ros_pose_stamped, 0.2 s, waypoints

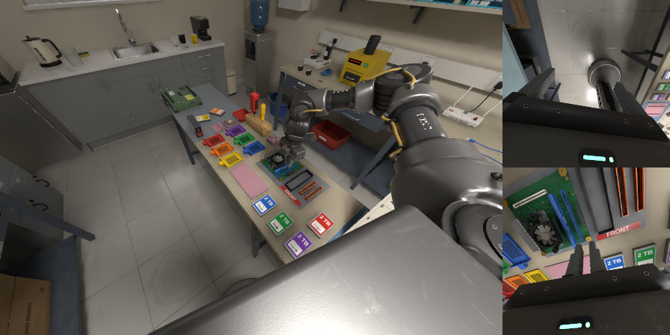R 521 -379 133, 1 -1 -100, -99 -11 -1, 13. L 478 416 438, 0 0 -100, 0 -100 0, 110. Base. Camera 122 -30 704, 59 -25 -77, -39 -92 0
right_pose: {position: {x: 0.5211, y: -0.3794, z: 0.1330}, orientation: {x: -0.744, y: 0.668, z: -0.004, w: 0.000}}
right_gripper: {position: 0.0127}
left_pose: {position: {x: 0.4784, y: 0.4160, z: 0.4380}, orientation: {x: 1.000, y: 0.000, z: -0.001, w: 0.001}}
left_gripper: {position: 0.1100}
base: {forward: 0.0000, left: 0.0000, turn_left: 0.000}

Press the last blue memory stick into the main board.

right_pose: {position: {x: 0.4746, y: -0.3631, z: 0.1400}, orientation: {x: -0.705, y: 0.709, z: -0.001, w: -0.001}}
left_pose: {position: {x: 0.4782, y: 0.4159, z: 0.4381}, orientation: {x: 1.000, y: 0.000, z: 0.000, w: 0.000}}
base: {forward: 0.0001, left: 0.0000, turn_left: 0.000}
